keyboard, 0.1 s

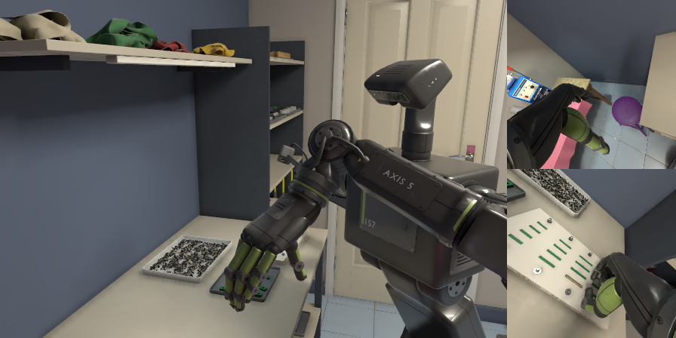R 148 622 1455, 0 100 -1, -93 0 36, 9, tips 19 28 106, 18 61 108, 6 44 74, -10 40 66, -22 40 58. L 18 300 512, 0 100 0, 88 0 48, 96, tips 15 12 123, 21 -106 124, 4 -106 125, -13 -107 122, -28 -104 102. Base. Camera 662, 0 24 97, 100 1 0

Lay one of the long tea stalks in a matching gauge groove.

R> x5 L> w1
